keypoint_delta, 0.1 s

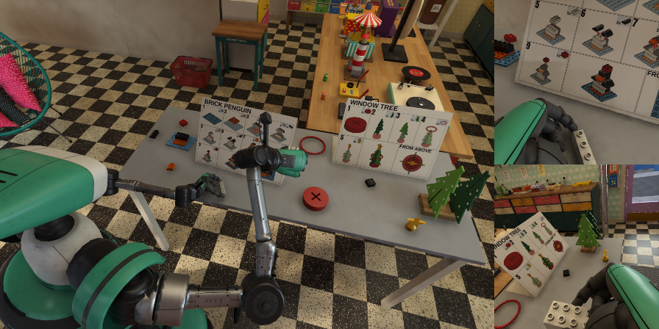R 147 593 553, 16 70 70, 98 0 -21, 14, tips 15 26 124, 15 65 125, 7 43 67, -10 40 61, -19 36 57. L -108 909 660, 67 72 16, 24 0 -97, 45, tips 15 -6 125, 15 -87 126, 6 -44 73, -10 -40 65, -21 -39 59. Base. Camera 929, 1 75 66, 100 -1 0

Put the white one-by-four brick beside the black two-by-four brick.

R500500500513500497486500503t504532488i506469487m500500500r500500499l501500500 L503503500502500497498500507t500503499i500496499m499500501r500500502l500500501
